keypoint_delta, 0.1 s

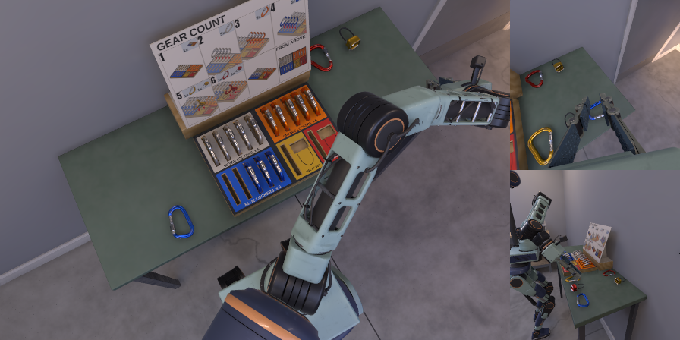R 500 975 578, -2 75 66, 98 -10 15, 24. Base. Camera 1143, 0 95 32, 100 0 0

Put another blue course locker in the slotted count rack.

R534551510498491510499498503 B500500500
